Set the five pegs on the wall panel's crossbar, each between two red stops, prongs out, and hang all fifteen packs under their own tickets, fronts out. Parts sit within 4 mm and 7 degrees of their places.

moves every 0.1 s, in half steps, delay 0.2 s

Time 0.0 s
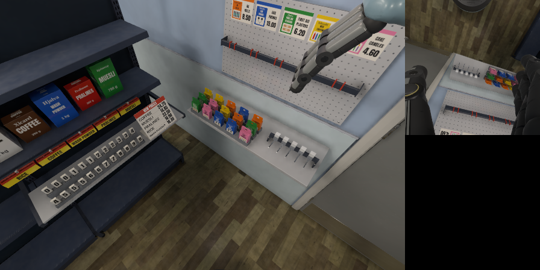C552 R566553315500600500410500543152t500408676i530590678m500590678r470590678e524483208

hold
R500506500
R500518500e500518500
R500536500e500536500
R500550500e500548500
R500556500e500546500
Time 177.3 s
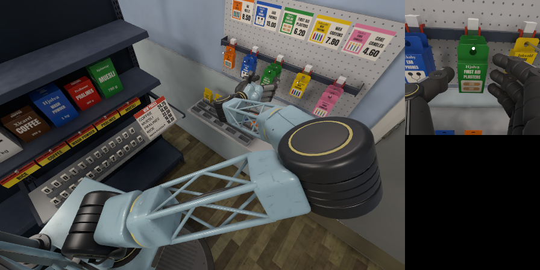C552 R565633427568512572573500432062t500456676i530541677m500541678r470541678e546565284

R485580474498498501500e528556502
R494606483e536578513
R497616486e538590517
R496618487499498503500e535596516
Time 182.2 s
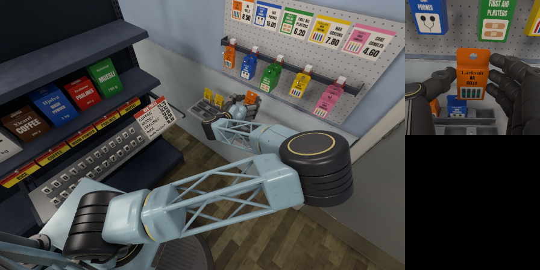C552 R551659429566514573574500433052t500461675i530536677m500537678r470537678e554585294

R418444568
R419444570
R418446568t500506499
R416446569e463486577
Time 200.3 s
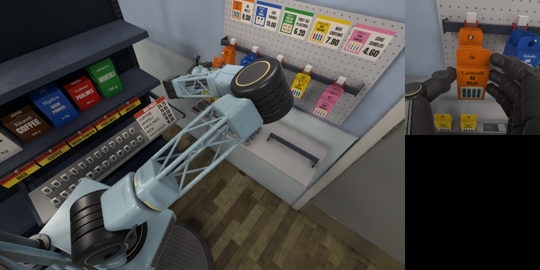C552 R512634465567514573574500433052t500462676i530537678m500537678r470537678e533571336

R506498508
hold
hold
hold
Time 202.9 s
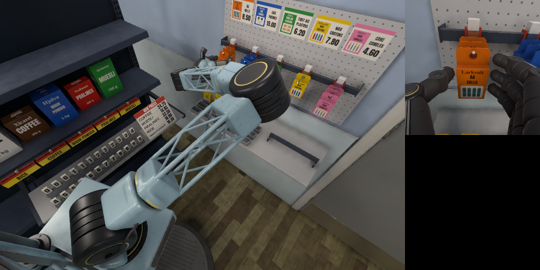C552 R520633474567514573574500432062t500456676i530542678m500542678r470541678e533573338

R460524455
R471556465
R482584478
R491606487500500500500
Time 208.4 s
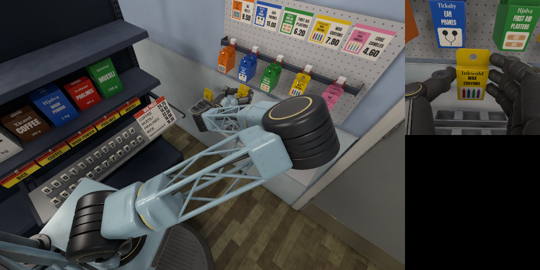C552 R546654433567514573574500433052t500461676i530536678m500537678r470537678e546574308

R580452428
R580452428m500498499
R579454429t500503499
R579452429e477462395
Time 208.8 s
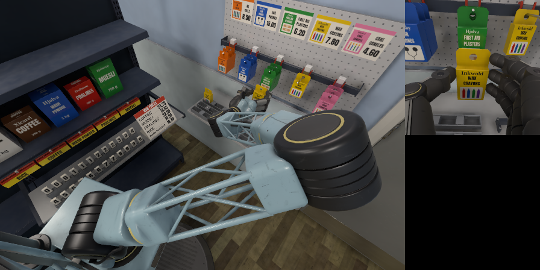C552 R562645418567514573574500433053t500461676i530536678m500537678r470537678e545563286

R578454432m500499500r500499500e475468401
R573460445r500498500e478476421
R562468467t500504499m500498499e483482448
R548478494t500505499i500498499r500497499e494494479
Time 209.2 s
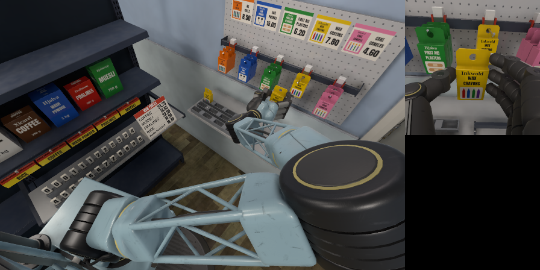C552 R577636404567515573574500433053t500461676i530536678m500537678r470537678e540555266

R535488512502500499500e501500502
R519494515m500497500e504504507
Rt500505499
R500498500500500500500t500506499i500497500r500496500
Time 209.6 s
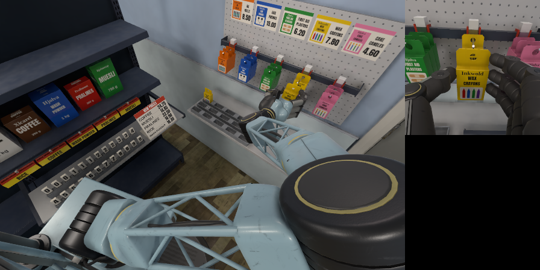C552 R586632403566514574574500433052t500461676i530536678m500537678r470537678e538553260

hold
Ri500498500
R504498504501502497500t500505499r500497499
R514494515503504496500t500504500i500499500
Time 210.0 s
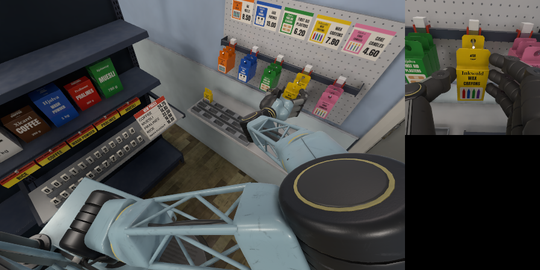C552 R587632403566514574574500433052t500461676i530535678m500537678r470536678e538553260

R521494523502504495500
R521494523501504497500t500503500m500498500r500498500
R516498519i500499500
R516502519t500503499i500500499
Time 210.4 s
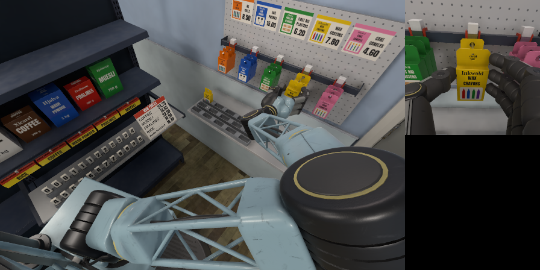C552 R590631406568512572573499432052t500461676i530536678m500537678r470536678e539554263

R521506523i500501500
R527504531t500502500m500499500r500498500
R524504530i500499500
R520508521t500503499m500498499
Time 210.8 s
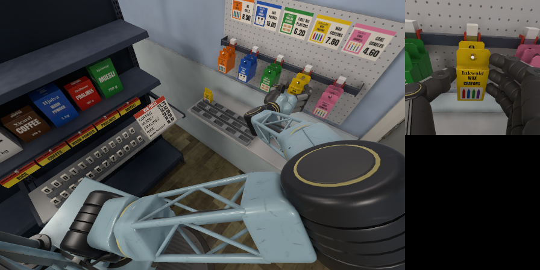C552 R594631411569511572572499431053t500461676i530536678m500537678r470537678e541556267

R510508511t500502500i500499500m500499500r500499500
Rt500501500i500501500m500500501r500501500
R501502502t500499500m500501500
Ri500502500m500501500r500501500
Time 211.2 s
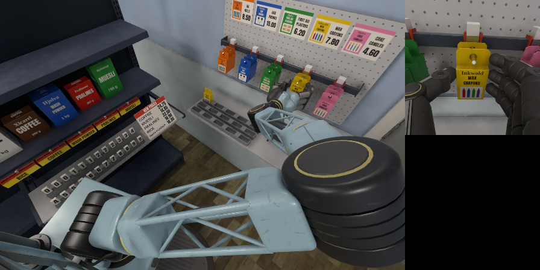C552 R597633415569511572572499431053t500461676i530536678m500537678r470537679e543559270

Rt500499500i500502500m500501500r500501500
Rt500498500i500502500m500502500r500502500
Rt500496500i500504500m500504500r500504500
hold
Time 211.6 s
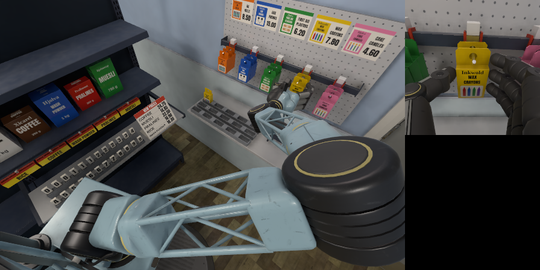C552 R597633415569511572572499431055t500460676i530538678m500539679r470538679e543559271

hold
hold
hold
hold
R487500487
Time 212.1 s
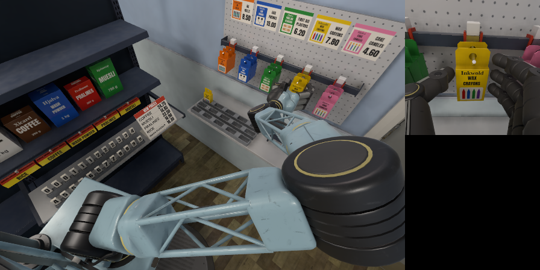C552 R598633415569511572572499431062t500456676i530541678m500542679r470542678e543559271

R473500469
R454500449
R444500441
R439508454
R436514480e500498496
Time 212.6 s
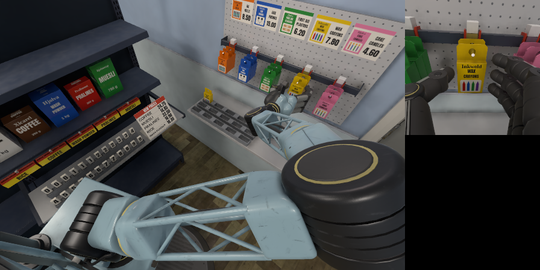C552 R593633409569511572572499431062t500456676i530541678m500542679r470542678e541557267

R431528519
R425538547
R418544564
R415546567498498501500
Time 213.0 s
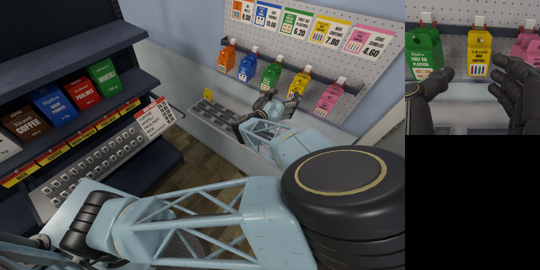C552 R580636405569511572572499431062t500456676i530541678m500542679r470542678e540555266

R414546565
R415546567e518550598
R415546567e516556599
R415546567501500502500
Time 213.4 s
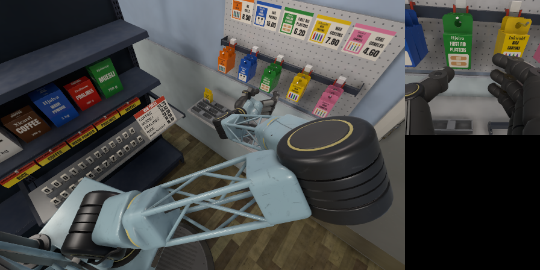C552 R563644418568512572573499432062t500456676i530541678m500542679r470542678e545562284

R414546565501498502500
R413544568
R415544567498498501500
R414546565
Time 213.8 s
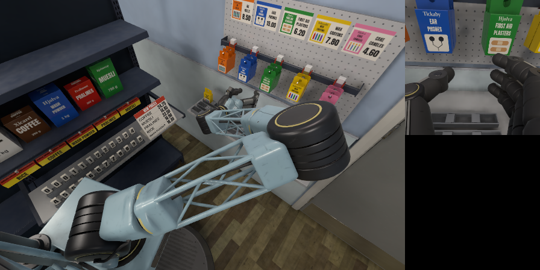C552 R547654431567512573573500432062t500456676i530541678m500542679r470542679e547574304

R416546564e482560598
R416548564499500503500
R419552565
R419554565
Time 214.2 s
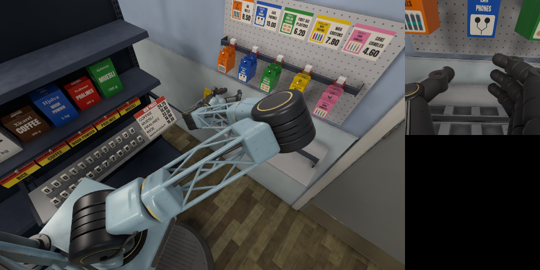C552 R530663445567513573574500433062t500456676i530541678m500542679r470542679e544584325

R422562564500498500500
R426564562
R429570560e455576581
R431572559e453578575
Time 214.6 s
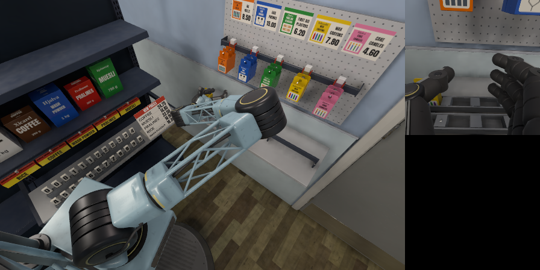C552 R514674459567514573574500433062t500456676i530541678m500542679r470542679e537597345

R437570556
R443562551
R454548539
R470534524
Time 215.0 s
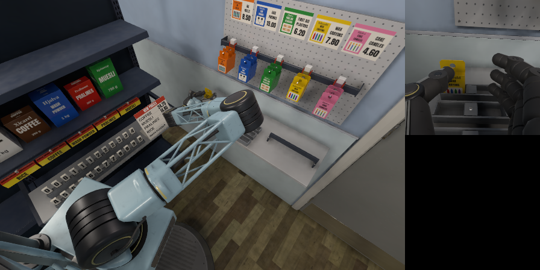C552 R501688471566514573574500433062t500456676i530541678m500542679r470542679e528612361

R486516512
hold
hold
hold
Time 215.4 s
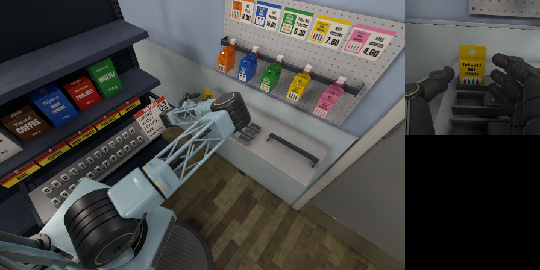C552 R494696477566513574574500433062t500456676i530541678m500542679r470542679e522620368

R509504509
R518508518498500501500
R523508524
R522504522
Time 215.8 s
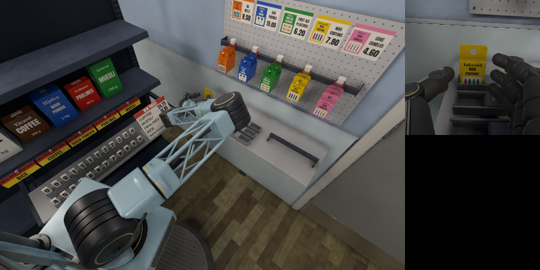C552 R494696477566514574574500433062t500456676i530541678m500542679r470542679e522620368

R520502521
R515500517
R507500510
R502500504
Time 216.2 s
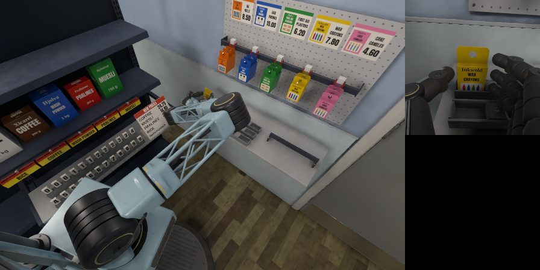C552 R499697482566514573574500433062t500456676i530541678m500542679r470542679e522620368

R500500500
Rt500504500i500497501m500496500r500496500
Rt500505500i500495501m500494500r500494500
Ri500495500
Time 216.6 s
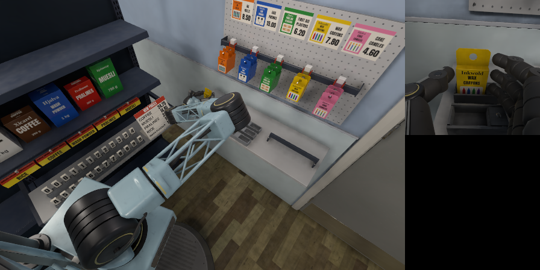C552 R500697483566514574574500433062t500456676i530541678m500542679r470542679e522620368

Rt500504499i500498499m500498499r500498499
Rt500507499i500497499m500497499r500497499
Rt500509498i500497499m500496499r500496499
hold
Rt500506498i500496499
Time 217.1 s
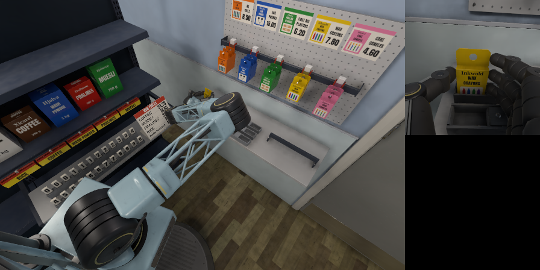C552 R500697483566514574574500433053t500461676i530537678m500537678r470537678e522620368

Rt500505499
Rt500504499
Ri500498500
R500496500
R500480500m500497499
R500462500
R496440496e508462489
